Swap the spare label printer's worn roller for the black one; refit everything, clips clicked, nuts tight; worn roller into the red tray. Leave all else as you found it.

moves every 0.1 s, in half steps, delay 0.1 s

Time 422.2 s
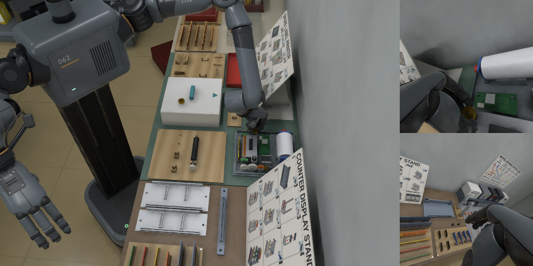C550 R414657332501600500565499424096t517487622i529606623m506607625r482607621e328664370 L543757465494600496419493442018t517473624i525437625m506438624r487460565e515640509

L500498500500454500500i499512496r500500497
L498498499501412498500m500508497r500500497
L498500499501390498500t503481494i499513496r500500497
L498498499500388500500t503478493i499514496m500509496r500500497
L497498501500388500500t504476492i499515495m500511495r500500497
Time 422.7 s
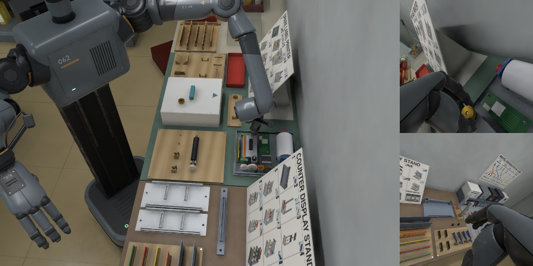C550 R415657332501600500565499424096t517487622i529606623m506607625r482607621e328664370 L543757465499600494481494402018t516472624i525437626m506438625r487460560e516647503

L497498501500388500500t504475491i499516494
L497498501498388499500r500499498
L498498499498388499500e500532507
L498498499498388499500
L498498499498388499500r500499499
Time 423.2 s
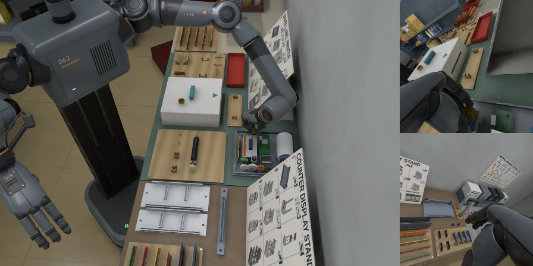C550 R415657332501600500565499424096t517487622i529606623m506607625r482607621e328665370 L543757465506600496575493435017t516471623i525437625m506438624r487459558e516657503

L500498500498388499500
L498498499498388499500
L498498499498390499500e496494563
L498498499498388499500
L498498499498388499500
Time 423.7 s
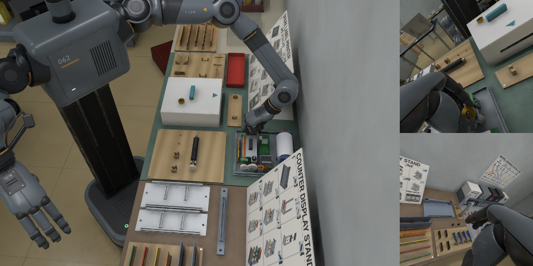C550 R415657332501600500565499424096t517487622i529606623m506607625r482607621e328665370 L543757465506600503594493532017t516472624i525437625m506439624r487458557e515658518

L498498499498388499500
L498498499498390499500
L498498499498396499500
L497498501498434499500
L497498501498476499500
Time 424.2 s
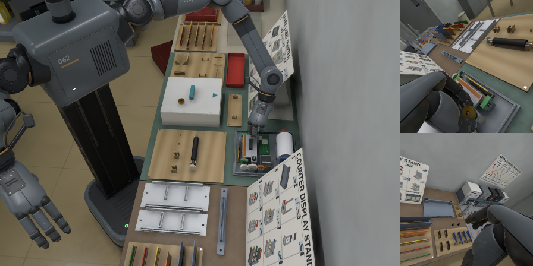C550 R414657333501600500565499424096t517487622i529606623m506607625r482607621e328665370 L543757465501600507533493594017t516472624i525437625m506438624r487458557e510651535

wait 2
Lt504481494i499512496m500507497r500499500
Lt501493499i500504499m500503499
Lt500501500i500499500m500499500r500501500
Li500499500m500499500r500501500
Lt500501500i500498500m500498500
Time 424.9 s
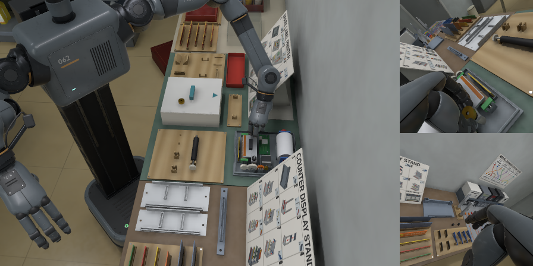C550 R414657332501600500565499424096t517487622i529606623m506607625r482607621e328665370 L543757465502600506531494595021t516474624i525436625m506437624r487458557e510651535

Lt500501500i500498500m500498500
Lt500504500i501493500m500494500r500500502
Lt501507499i501492499m500491500r500501505
Lt501505499m500493500r500501505
Lt501501500r500501506
L500498500494500501500r500500505
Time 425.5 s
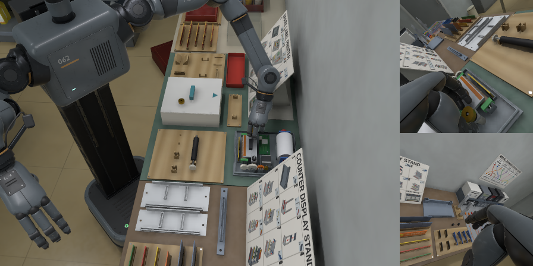C550 R414657332501600500565499424096t517487622i529606623m506607625r482607621e328665370 L543756465502600506531494595036t517480623i526427624m506428624r487459562e510651535

L499496497469500510500r500500504e495514514
L499496497443500519500
L492496494451498515500i500501500
L478498490477498506500
L472500478t500496499
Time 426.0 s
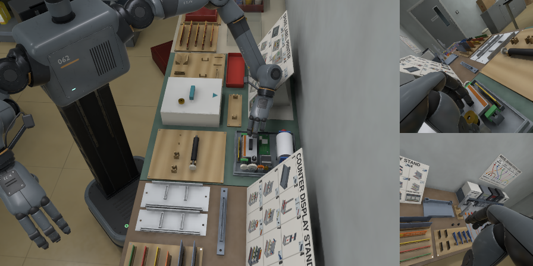C550 R415657333501600500565499424096t517487622i529606623m506607625r482607621e328665370 L541755464492597476530525592039t516483624i526427624m506427624r487460566e508655540

R498502496 L473500469t500494499
L486498461t500491499
L502498458t499489499
R501500498 L523500467t497490499
L533498481t497493499
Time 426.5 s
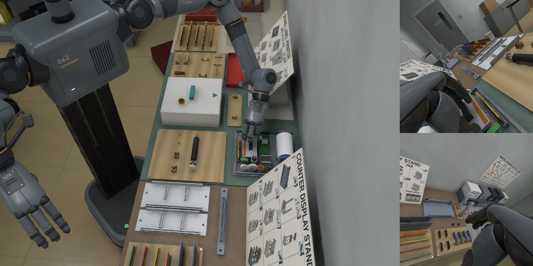C550 R414657333501600500565499424096t517487622i529606623m506607625r482607621e328664370 L537755456492597476529526592034t519478623i526428624m506427624r487460566e509657537

R502500501 L533500501t498498500
L529500515t499502500
L519500525t500505501
R502500501 L509502533t500507501
L494500533t501507501
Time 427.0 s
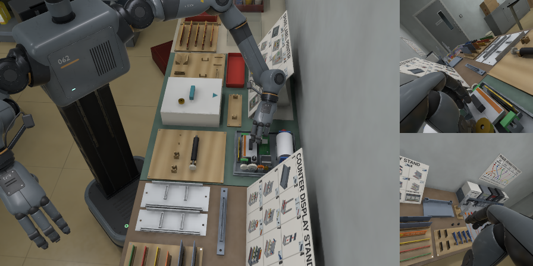C550 R414657332501600500565499424096t517487622i529606623m506607625r482607621e328664370 L545755458492597475530526592029t515473623i526428624m506427624r487460566e509659535

L480502530t502508501
L466502520t504507501
L458500505t506503501
L463498484t506499500
R497500498 L474498470t505496500
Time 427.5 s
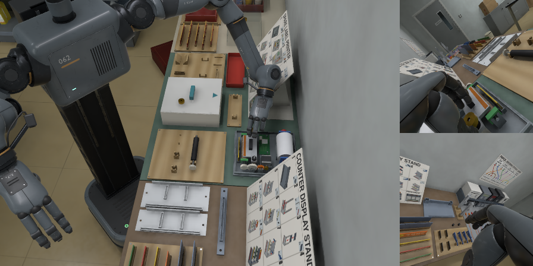C550 R415657333501600500565499424096t517487622i529606623m506607625r482607621e329664370 L539755463492597476530525592042t516486624i526428624m506427624r487460566e507655540

L491498464t502494500
R499502497 L505498462t500493499
L520498468t498492499
L530500482t496494499
L534500499t494497500
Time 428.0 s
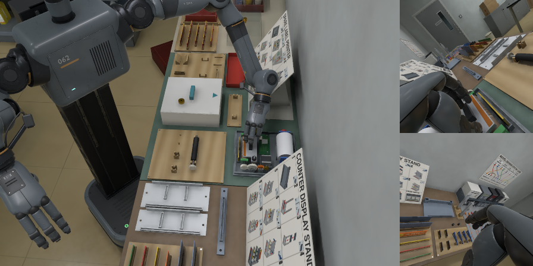C550 R414657332501600500565499424096t517487622i529606623m506607625r482607621e328665370 L539755455492597476529526592033t522477623i526428624m506427624r487460566e509658536

L534502514t494500500
L525502527t495504501
L509502533t498506501
R501498503 L493500534t500506501
L480498530t501506501
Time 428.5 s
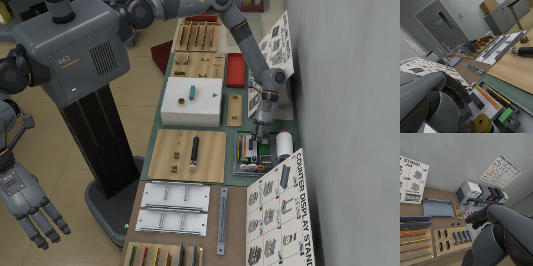C550 R414657332501600500565499424096t517487622i529606623m506607625r482607621e328665370 L545755460492597475530526592031t513475623i526428624m506427624r487460566e509658537

L469500517t504505501
L460500502t506502500
L464500485499500502500t507498500
L472500471t506494500
L487498462t504492499
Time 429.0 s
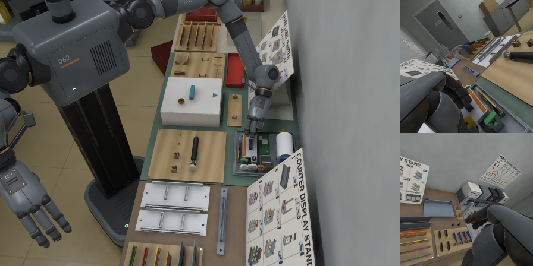C550 R415657333501600500565499424096t517487622i529606623m506607625r482607621e328664370 L538755462492597476529526592043t517487624i526428624m506427624r487460566e507656540

R498502496 L504498459t501490499
L520498468t498490499
L529498479t496493499
R504498501 L534500499t495498500
L531502514t496501500
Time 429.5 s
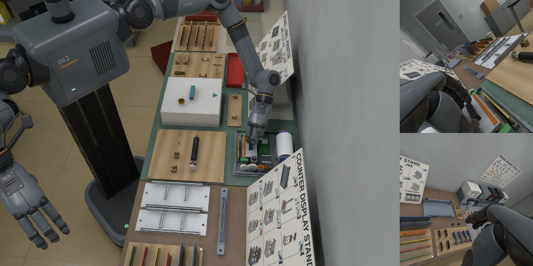C550 R414657332501600500565499424096t517487622i529606623m506607625r482607621e328664370 L541755454492597475530526592030t519474623i526428624m506427624r487460566e509659535

L521502526t498503501
R499500502 L509500533t499506501
R499500502 L493498531t500506501
L480500530503500499500t501507501
L477504526526500494500t504506501
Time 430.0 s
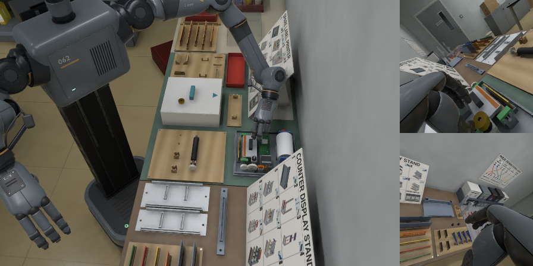C550 R415657332501600500565499424096t517487622i529606623m506607625r482607621e328664370 L545755461492597475530526592033t512477623i526428624m506427624r487460566e508657538

Re500500500 L483506517556500485500e510448482
L497500505551500482500t504500500e512454472
L504498498527500489500t501498500
hold
hold
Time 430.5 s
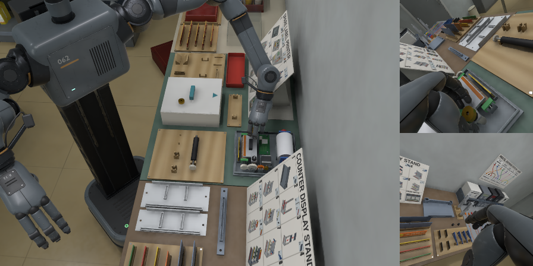C550 R414657332501600500565499424096t517487622i529606623m506607625r482607621e328665370 L543756465502600507531493595036t517481624i526428624m506427624r487460566e510649535

L501498503
hold
hold
L498498496
L498498499
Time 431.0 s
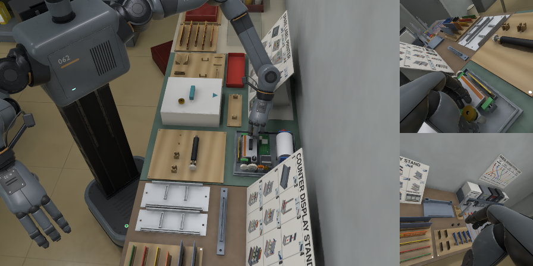C550 R414657332501600500565499424096t517487622i529606623m506607625r482607621e328665370 L543756465502600507531493595035t517480624i526428624m506427624r487460566e510649535

hold
hold
hold
L497500498469500510500
L496498495438500520500
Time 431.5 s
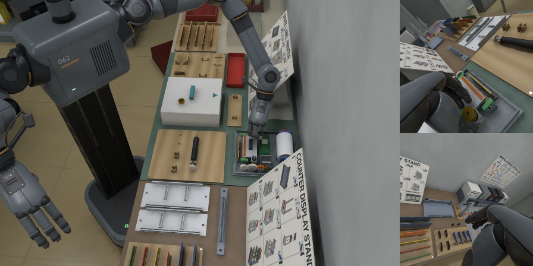C550 R414657332501600500565499424096t517487622i529606623m506607625r482607621e328665370 L543755465501600504531496595035t517480624i526428624m506427624r487460566e509651536

L491500499446498514500
L478500492
L470500480t500497499
L474500467t500495499
L487500462t500492499
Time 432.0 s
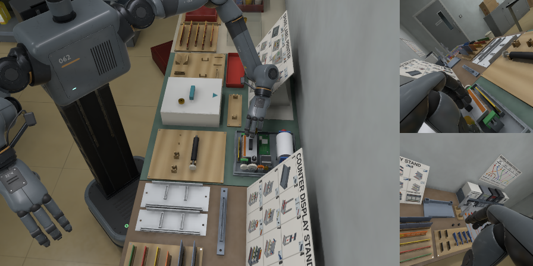C550 R415656333501600499565499424096t517487622i529606623m506607625r482607621e328665370 L538755462493597476529525592041t517485624i526428624m506427624r487460566e507655540

R499502497 L504498459t499491499
R501500498 L523500470t498493499
R504500501 L533500484t497495499
L536500501t497499500
R502500501 L531502514t498503500
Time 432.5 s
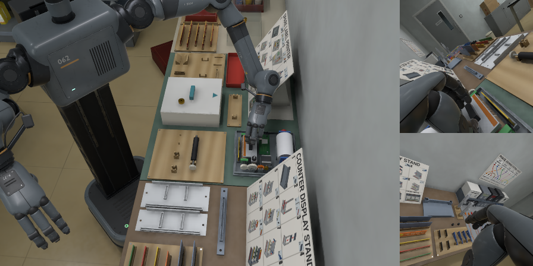C550 R414657332501600500565499424096t517487622i529606623m506607625r482607621e328665370 L541755455492597475529526592028t517473622i526428624m506427624r487460566e509658535

L522500525t498505501
L508502535t499507501
R501498503 L493500534t500507501
L480502532t502508501
L466502520t505507501
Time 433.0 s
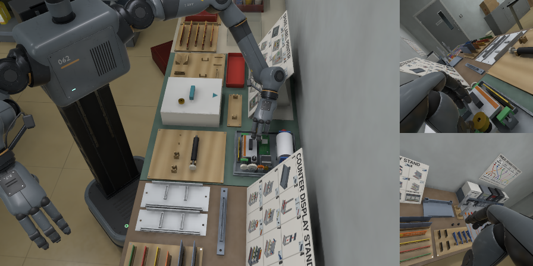C550 R415657332501600500565499424096t517487622i529606623m506607625r482607621e328664370 L545755461493597475530526592033t511477623i526428624m506427624r487460566e508657538

L461500504t507504501
R494500498 L463498484499500502500t507499501
L474498470t505496501
L489500463t503494500
R501500498 L505500462t500492500
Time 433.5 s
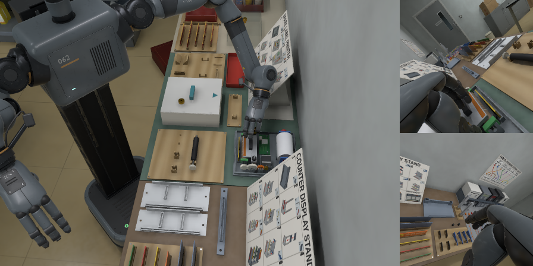C550 R414657333501600500565499424096t517487622i529606623m506607625r482607621e328665370 L537755460492597475529526592041t520486624i526428624m506427624r487460566e508656540

R500500500 L520498470t498492499
L531498483t496494499
L537498499t494498499
R504500501 L534502514t494502500
L525502527t495505501
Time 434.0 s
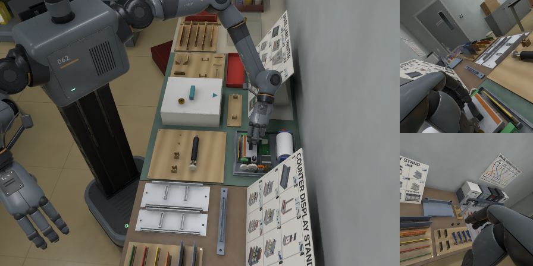C550 R414657332501600500565499424096t517487622i529606623m506607625r482607621e328665370 L542754455492597475529526592028t519472623i526428624m506427624r487460566e509658535

L512502535t496507501
R502498504 L495502538t498509501
L481504535t500510501
L468502522t504510501
L459502506t507505501
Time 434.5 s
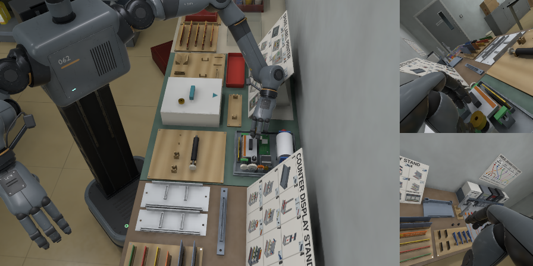C550 R415657332501600500565499424096t517487622i529606623m506607625r482607621e328665370 L543755463493597475530526592037t510481623i526428624m506427624r487460566e508656540

R496500499 L464500485t507500501
L473500472t506496500
R498502496 L489498463t504493500
L505498462t501492500
L520498470t499491500
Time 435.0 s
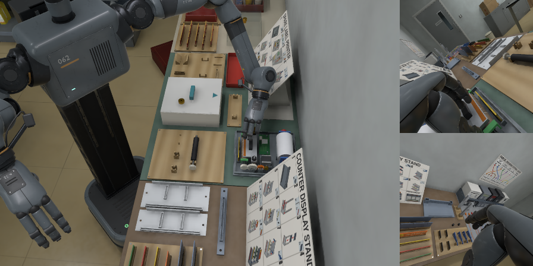C550 R414657333501600500565499424096t517487622i529606623m506607625r482607621e328665370 L537755458492597475529526592041t521485624i526428624m506427624r487460566e508656539

R500500500 L529500483t497494499
L533500501t496498499
R503498502 L530500516e505502489
L521500526t498503500
L509502533t499505501
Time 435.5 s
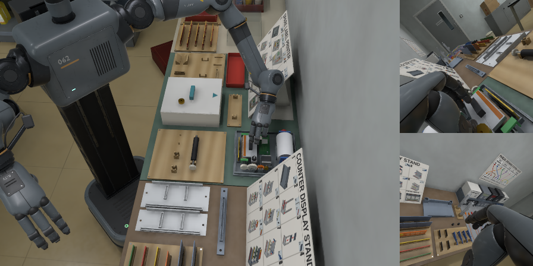C550 R414657332501600500565499424096t517487622i529606623m506607625r482607621e328664370 L544754456492597475530526592030t516474623i526428624m506427624r487460566e509658535

L493502534t500506501
R499500502 L478500531t502506501
L467500516
R496500499 L461500500t505500500
L465500483t504497500
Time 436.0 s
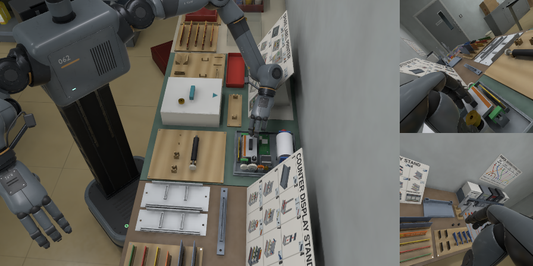C550 R415657333501600500565499424096t517487622i529606623m506607625r482607621e328665370 L541755464493597475529526592040t515485624i526428624m506427624r487460566e507655540

L475500473t503494500
L488500475t501494500
Lt499494500
Lt498496500
L501500503t498498500
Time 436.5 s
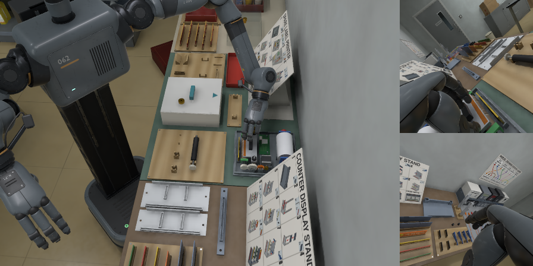C550 R414657332501600500565499424096t517487622i529606623m506607625r482607621e328665370 L537755459492597475529526592034t520478624i526428624m506427624r487460566e508655540

Lt497500499
L504500491
L509500477t497502500
L520500475
L531502483t496504500
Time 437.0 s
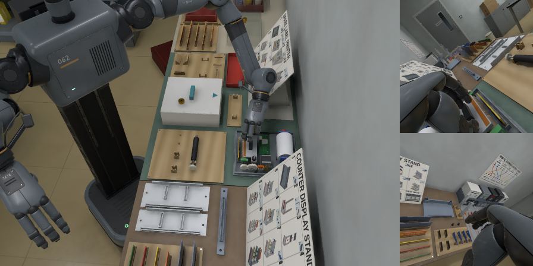C550 R414657332501600500565499424096t517487622i529606623m506607625r482607621e328665370 L537754456492597475529526592031t519475623i526428624m506427624r487460566e509657537

L534502499t496505500
L531502514t497507500
L521502526t499507501
L509502533t500506501
L494500533t502504501
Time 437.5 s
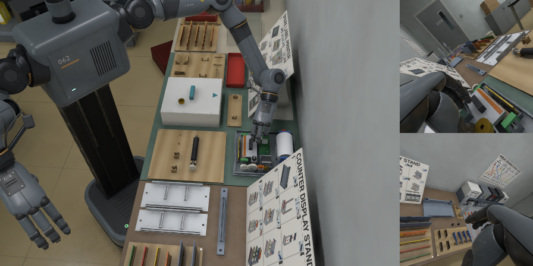C550 R414657332501600500565499424096t517487622i529606623m506607625r482607621e328665370 L545755458492597475530526592035t513480623i526428624m506427624r487460566e509658536

L481500528
L480502518523500494500t504500500
R500500500 L489506512555500484500t504497500
L500502507554500482500t502496500
L505500503530498489500t500497500
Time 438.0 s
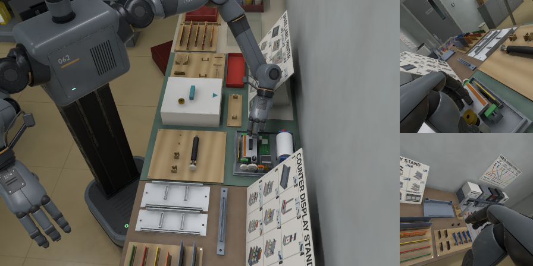C550 R415657333501600499565499424096t517487622i529606623m506607625r482607621e328665370 L542756465500600499531501595038t517482624i526428624m506427624r487460566e509650536

hold
hold
Lt500499500
hold
hold
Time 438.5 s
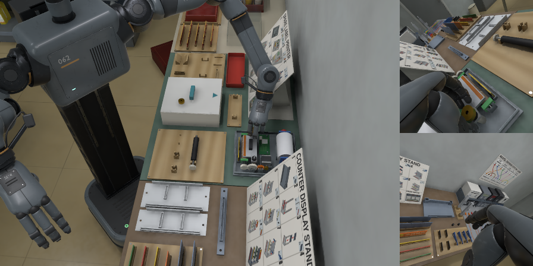C550 R415657333501600500565499424096t517487622i529606623m506607625r482607621e328665370 L543756466502600506530493595035t517480624i526428624m506427624r487460566e509649536

hold
hold
hold
Lt500497500i500502500m500502500
Lt500494500i500504500m500505500
